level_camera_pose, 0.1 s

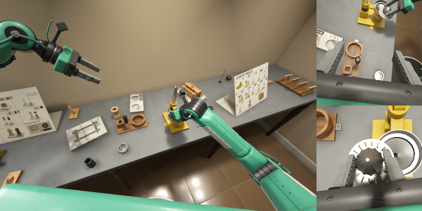R 93 525 443, -30 79 54, 87 0 49, 45. L -245 253 417, 68 70 24, 34 -1 -94, 81. Base. Camera 700, 0 72 70, 100 0 0
R523631361470579554587500549045 L439563354568570524534499406081 B500500500

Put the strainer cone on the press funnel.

R524631361470579554587500549035
